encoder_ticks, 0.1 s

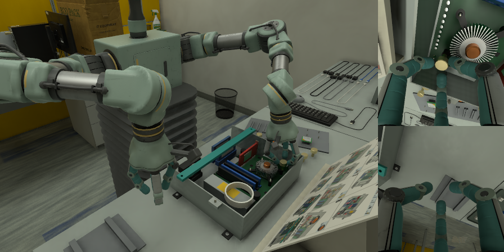R joints 119 49 -116 99 -103 101 -77, 495 -303 185, 0 0 -100, 1 -100 0, 32, tips 0 -24 146, 21 12 147, -21 12 147. L joints 105 20 -120 87 -110 81 -91, 586 139 75, 18 13 -98, -65 -73 -21, 27, tips 0 22 147, 17 -11 146, -19 -9 146. Torso joints 310. Base. Camera 840 -520 587, -63 59 -51, 69 72 -2
3402,2610,726,3175,871,3196,1166,32,0,-24,146,21,12,147,-21,12,147,3248,2276,678,3036,802,2969,1014,27,0,22,147,17,-11,146,-19,-9,146,310,0,0,2048

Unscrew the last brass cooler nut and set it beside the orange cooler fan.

3401,2609,727,3174,871,3196,1167,32,0,-24,146,20,12,146,-21,12,147,3260,2269,653,3017,855,2945,620,29,0,22,147,19,-12,147,-19,-11,147,310,0,0,2048
